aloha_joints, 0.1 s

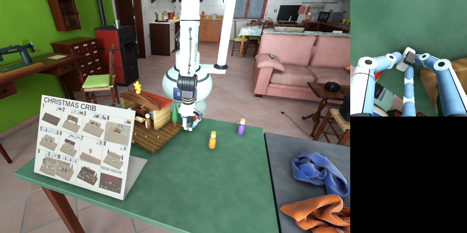R joints -5 41 128 15 11 69, 328 43 20, -10 5 -99, 19 -98 -7, 19, tips 0 -22 146, 12 8 146, -14 9 146. Torso joints 311. Base. Camera 1088 76 559, -84 -11 -54, -14 99 0
[-0.082, 0.724, 2.240, 0.255, 0.195, 1.206, 0.14, 0.000, -0.022, 0.146, 0.012, 0.008, 0.146, -0.014, 0.009, 0.146, 0.311, 0.000, 0.000, 0.000]

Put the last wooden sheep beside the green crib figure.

[-0.082, 0.724, 2.240, 0.255, 0.195, 1.207, 0.00, 0.000, -0.011, 0.141, 0.002, 0.000, 0.139, -0.004, 0.002, 0.140, 0.311, 0.000, 0.000, 0.000]
